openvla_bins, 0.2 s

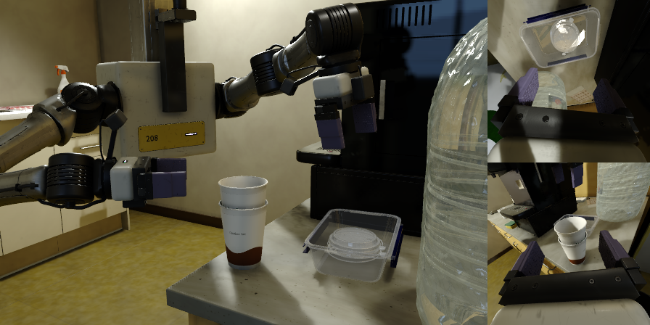R -108 23 705, 99 -3 12, 13 21 -97, 94. L 181 -50 718, 21 95 23, 70 -31 65, 94. Base. Camera 1086, -2 -98 -20

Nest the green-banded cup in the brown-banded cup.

121 125 126 128 128 128 255 128 128 128 128 128 128 255 128 128 128
